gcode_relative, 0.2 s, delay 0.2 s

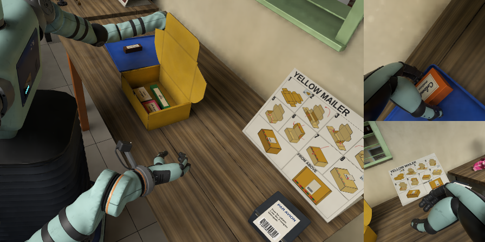R 477 -235 223, 23 88 -42, 97 -26 0, 26, tips 13 20 104, 18 58 105, 4 59 105. L 586 552 22, 0 0 -100, -97 -25 0, 58, tips 12 -4 105, 18 -75 105, 3 -75 105. Base. Camera 385 -657 776, 16 69 -70, 99 -11 12

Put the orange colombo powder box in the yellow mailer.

T1 G91 G1 X0.0 Y0.0 Z0.0 A0.0 B0.0 C0.0 S25.6
T2 G91 G1 X0.0 Y0.0 Z0.0 A0.0 B0.0 C0.0 S47.6
T2 M100 (thumb) 0.1 -1.3 0.0
T2 M100 (index) 0.0 1.6 0.0
T2 M100 (middle) 0.0 1.9 0.0
